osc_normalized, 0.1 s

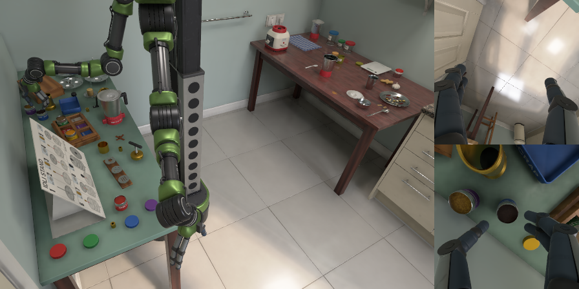R 588 -308 91, 0 0 -100, -79 61 0, 59, tips 0 -39 146, 12 37 147, -12 37 146. L 229 821 126, 6 13 -99, -89 -44 -11, 126, tips 0 75 145, 12 -74 147, -12 -74 147. Base. Camera 446 1270 1012, -40 -64 -66, -87 49 6

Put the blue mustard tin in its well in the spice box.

[-0.002, -0.002, -0.029, 0.000, 0.000, 0.000, 0.06, 0.000, 0.000, 0.000, 0.000, 0.000, 0.000, 0.000, 0.000, 0.000, 0.000, 0.000, 0.000, 0.000, 0.000, 0.000, -1.00, 0.000, 0.000, 0.000, 0.000, 0.000, 0.000, 0.000, 0.000, 0.000, 0.000, 0.000, 0.000]
